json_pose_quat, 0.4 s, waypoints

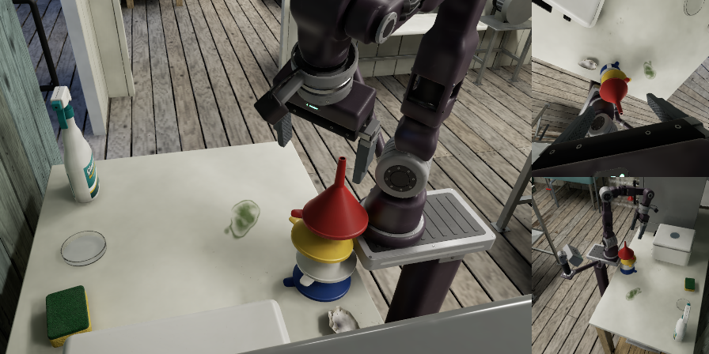R 284 51 341, -20 -33 -92, 68 -72 11, 110. Camera 487 527 692, -20 -77 -61, -97 23 3
{"arm": {"position": [0.284, 0.051, 0.341], "rotation": [0.123, 0.915, 0.352, -0.156], "gripper": 0.110}}

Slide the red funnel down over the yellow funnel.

{"arm": {"position": [0.295, 0.060, 0.353], "rotation": [0.122, 0.915, 0.352, -0.156]}}
